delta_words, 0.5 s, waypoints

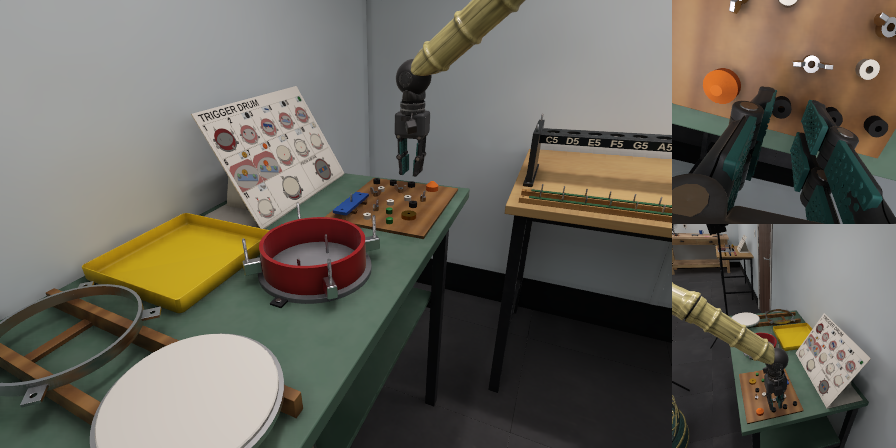R 184 360 1067, 0 100 -1, -88 0 48, 26. Base. Camera 417, -3 44 90, 100 6 0

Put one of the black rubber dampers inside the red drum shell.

R right 2 down 36 near 2 cw 1 B500500500
